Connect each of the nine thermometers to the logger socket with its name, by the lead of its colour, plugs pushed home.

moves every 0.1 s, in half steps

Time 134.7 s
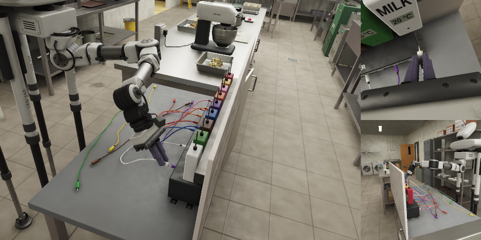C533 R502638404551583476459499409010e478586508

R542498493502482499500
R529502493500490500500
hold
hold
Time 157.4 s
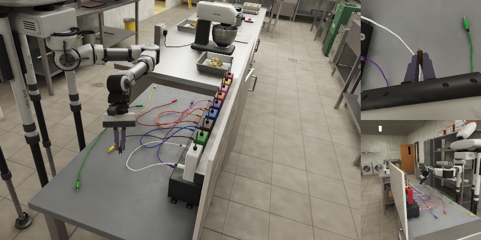C533 R462652433510587451402500481010e476604550

R553502481500460500500
R551506481500462500500
R549510482500462500500
R549512484499460498500
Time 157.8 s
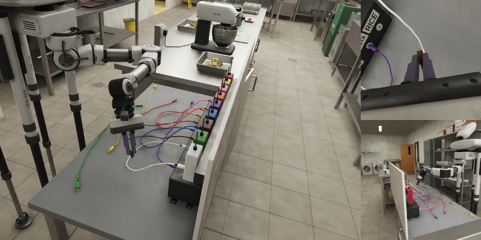C533 R472653429522587456411500455010e478603544

R549514482499460498500
R548518485499460498500
R548520485500460500500
R546522485500460500500
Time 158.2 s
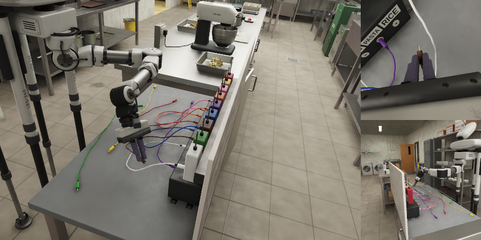C533 R482657426534587463427500432010e480605537

R545524483499462498500
R543526484499462498500
R542528486499460498500
R541528485500460500500
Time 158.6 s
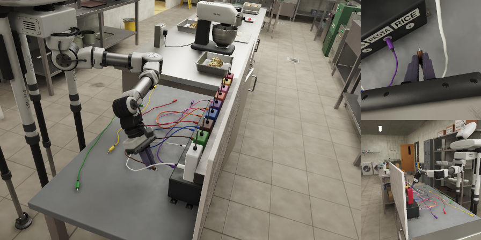C533 R491662422543587474448500415010e481608528

R540526481500466500500
R539524477500472500500
R529518480499482498500
R518510486
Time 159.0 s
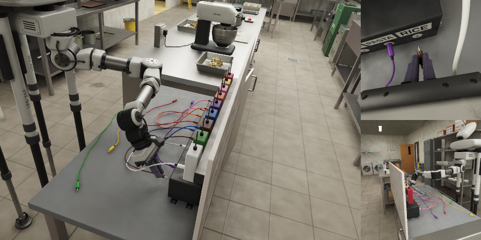C533 R498667418547587483466500406010e480611519

R508502493500498500500
hold
hold
hold
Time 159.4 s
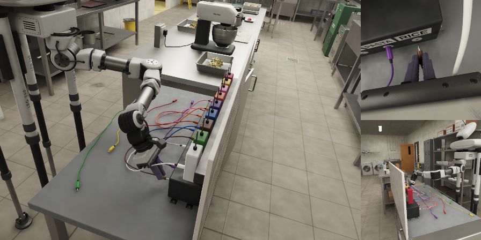C533 R499667417547587484467500406010e480611518

R504500499
R510498497
R511498496
R510498497
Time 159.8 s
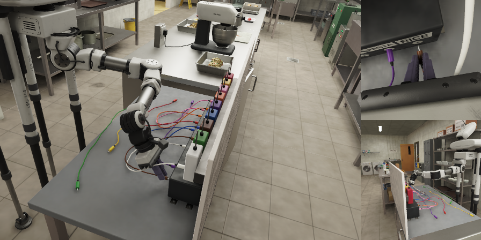C533 R501667417547587484467500406010e480611517

R510500497
R511500496
R515500495
R517500494
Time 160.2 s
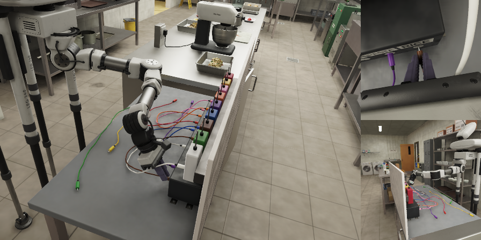C533 R503667416547587484467500406010e480611517

R519500494
R519500494
R517500494
hold
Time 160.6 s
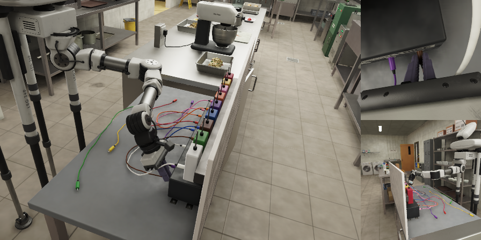C533 R505667415546587484467500406010e480610516

hold
R506502498
R502502499
R500502500
R498500501499500498513
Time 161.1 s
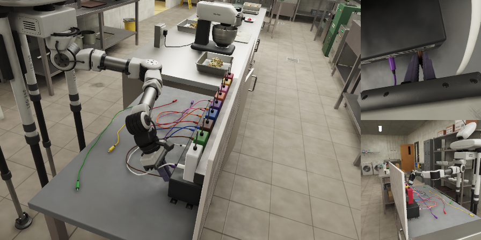C533 R505667415547587484467500406010e480610516

hold
hold
hold
hold
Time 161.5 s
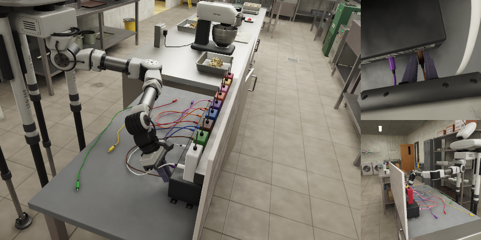C533 R505667415547587484467500406023e480610516

hold
hold
R497494503
R491484505
R483468512
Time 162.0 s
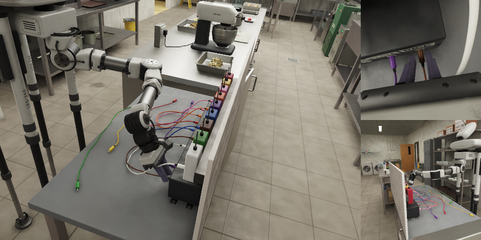C533 R504666416547587484467500406023e480610517

R476456523500498500500
R471448547500492500500
R469446573500484500500
R474450595499476498500
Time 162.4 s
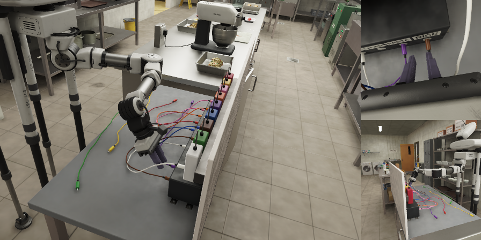C533 R499656425548586486472500404023e481605524

R478458608499470498500
R485466616500468500500
R489474621500468500500
R494482624502468499500e480468588
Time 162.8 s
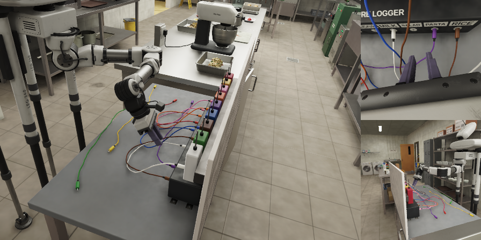C533 R495649447551586495492499400023e479602540

R496486625501466497500e474452588
R498490625501466497500e468456590
R499494626499466498500e459450593
R503498625500468500500e452456593
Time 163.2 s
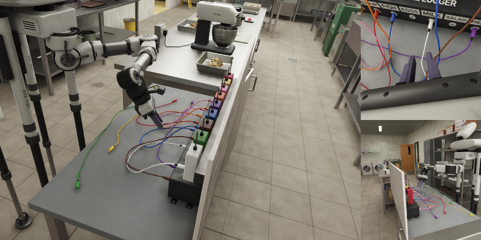C533 R495647472552585507515499401023e473593558

R505500625502468499500
R505504625502468499500
R506504624502468499500
R506506624502468499500
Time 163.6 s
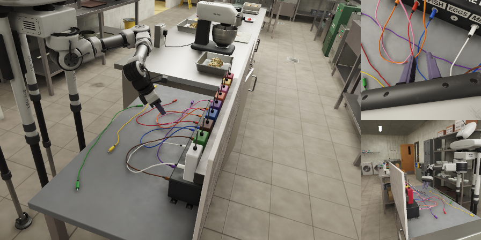C533 R496647497550585519536499407023e462590577

R508510622502468499500
R510514623501468497500
R512516622501468497500
R512518622502468499500
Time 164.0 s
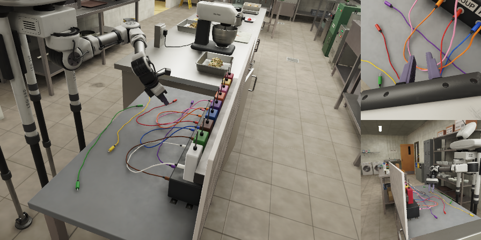C533 R498650522545584530556499417023e447591591

R513520620502466499500
R515526619502468499500
R517530617502468499500
R518534614502470499500
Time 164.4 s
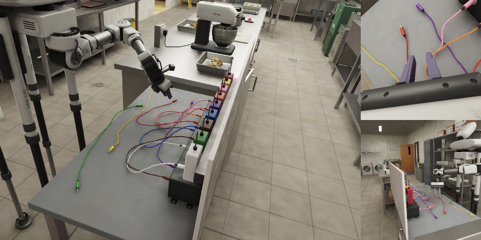C533 R502655546537584540573500432023e435593600

R520538609501472497500
R518540589502480499500
R514538563502488499500
R509526533
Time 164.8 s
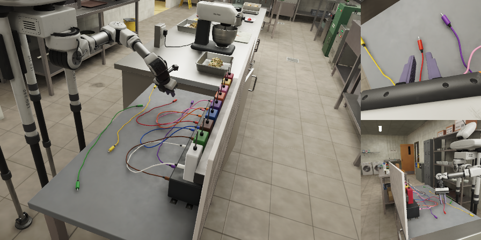C533 R505661563532583546582500443023e428596604

R502516514
R501506504
hold
hold
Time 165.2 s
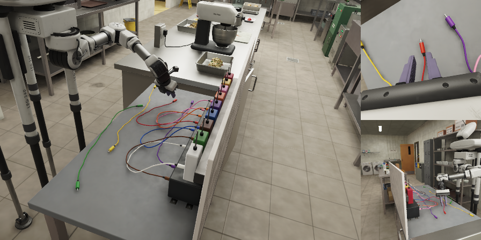C533 R506665566531583546583500444023e427597605

hold
R506508506
R516518516
R522530522
R522534522500498500500
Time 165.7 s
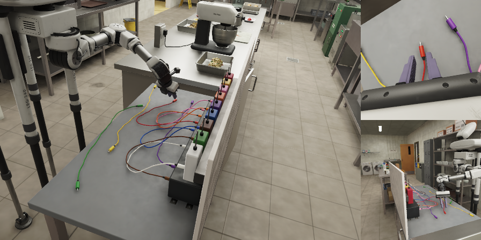C533 R508667568531583546583500444023e428599604

R516536518
R510532511
R507524508
R503516503
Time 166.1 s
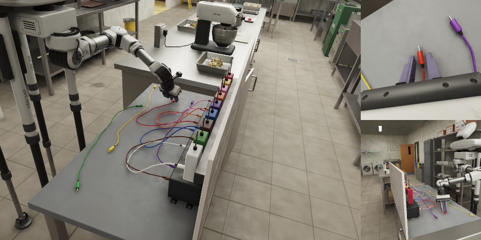C533 R511674571531583547583500445023e429602604

R503508501
hold
R500500500
R500500500500500500477
hold
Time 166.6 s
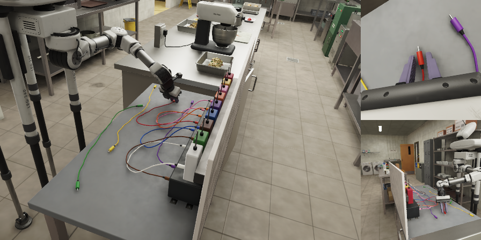C533 R511675571531583547583500445023e429603604

hold
hold
hold
hold
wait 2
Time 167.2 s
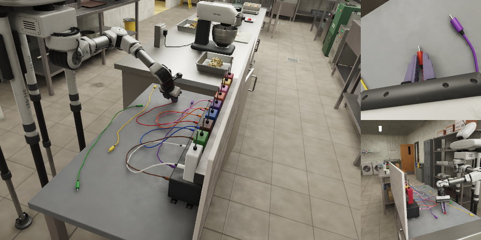C533 R511675571531583547583500445010e429603604

R500490500
R502478499500502500500
R509462495500510500500
R516452491500520500500
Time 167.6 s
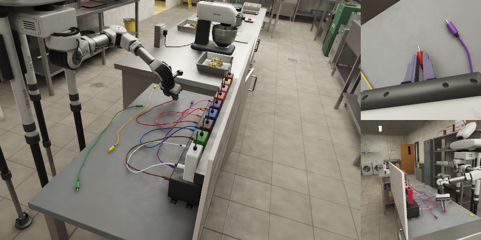C533 R512670571533583545581500441010e428601604

R525446486500530500500
R532448483500536500500
R539452479498540501500
R543456478498540501500
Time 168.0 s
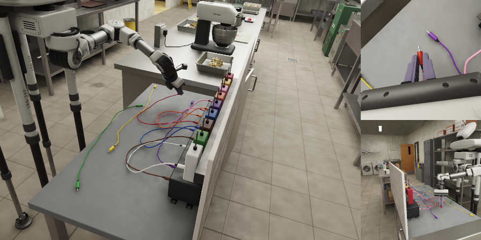C533 R519660567543583535563500423010e426594605

R545458477500540500500
R546462474500540500500
R546464474500540500500
R548464474499540498500
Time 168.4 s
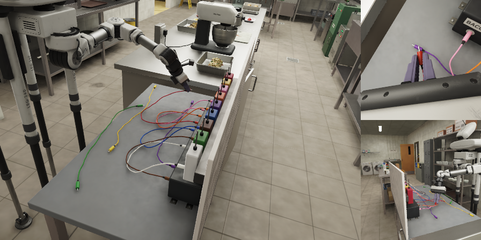C533 R528652562551583522540500408010e427591604

R548466474499540498500
R548468474500540500500
R548468472500540500500
R548468472498540501500
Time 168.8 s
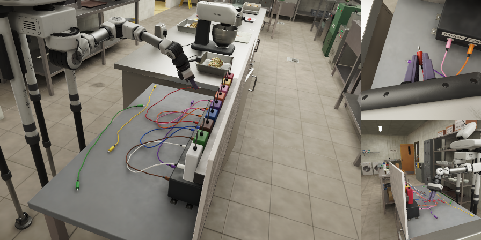C533 R537646557555583509516500401010e429589603

R550470471498540501500
R550472473500540500500
R552474473500540500500
R550474473500540500500
